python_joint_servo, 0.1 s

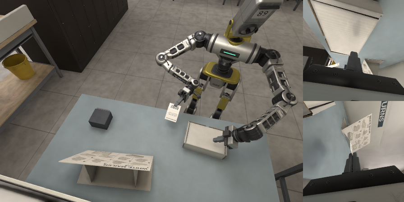R joints 67 41 -105 122 161 96 -167, 497 -173 152, 96 -20 -17, 18 3 98, 0. L joints 80 29 -80 55 -70 69 -59, 607 124 148, 11 -56 -82, 98 20 0, 0. Torso joints 417. Base. Camera 1110 8 1008, -52 -31 -79, -50 87 -1
right.servo_j([1.178, 0.722, -1.841, 2.128, 2.805, 1.675, -2.914])
right.gripper.move(0.000)
left.servo_j([1.397, 0.505, -1.402, 0.967, -1.230, 1.203, -1.023])
left.gripper.move(0.000)
torso.move(0.417)
base.move(0.000, 0.000, 0.000)

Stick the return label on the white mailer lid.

right.servo_j([1.178, 0.520, -1.822, 2.018, 2.845, 1.747, -2.938])
left.servo_j([1.396, 0.500, -1.403, 0.967, -1.231, 1.200, -1.020])
